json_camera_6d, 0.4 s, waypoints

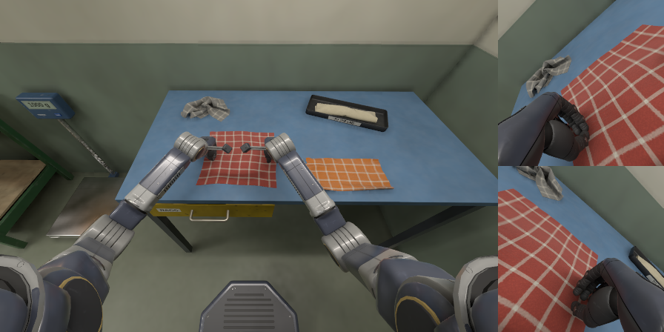R 79 -34 770, 1 54 84, 4 -84 54, 8, tips 15 34 124, 21 57 125, 4 57 125, -13 58 122, -27 60 110. L -149 -37 776, 1 55 84, -4 84 -55, 0, tips 16 -41 121, 20 -53 123, 4 -56 124, -13 -54 122, -28 -57 109. Base. Head 0 52. Camera 1463, 0 -61 -79
{"right": {"position": [0.079, -0.034, 0.770], "rotation": [-0.999, -0.027, 0.024, 0.036, -0.839, 0.544], "gripper": 0.008, "thumb": [0.015, 0.034, 0.124], "index": [0.021, 0.057, 0.125], "middle": [0.004, 0.057, 0.125], "ring": [-0.013, 0.058, 0.122], "little": [-0.027, 0.060, 0.110]}, "left": {"position": [-0.149, -0.037, 0.776], "rotation": [0.999, 0.033, -0.029, -0.044, 0.837, -0.545], "gripper": 0.000, "thumb": [0.016, -0.041, 0.121], "index": [0.020, -0.053, 0.123], "middle": [0.004, -0.056, 0.124], "ring": [-0.013, -0.054, 0.122], "little": [-0.028, -0.057, 0.109]}, "base": [0.000, 0.000, 0.000], "head": [0.000, 0.908]}

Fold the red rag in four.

{"right": {"position": [0.080, -0.032, 0.773], "rotation": [-0.999, -0.027, 0.024, 0.036, -0.838, 0.544], "gripper": 0.000, "thumb": [0.016, 0.047, 0.120], "index": [0.020, 0.048, 0.123], "middle": [0.004, 0.051, 0.124], "ring": [-0.013, 0.050, 0.122], "little": [-0.027, 0.052, 0.110]}, "left": {"position": [-0.149, -0.036, 0.777], "rotation": [0.999, 0.033, -0.029, -0.043, 0.838, -0.544], "gripper": 0.000, "thumb": [0.017, -0.048, 0.119], "index": [0.021, -0.048, 0.122], "middle": [0.004, -0.052, 0.124], "ring": [-0.013, -0.052, 0.122], "little": [-0.028, -0.054, 0.109]}, "base": [0.000, 0.000, 0.000], "head": [0.000, 0.908]}
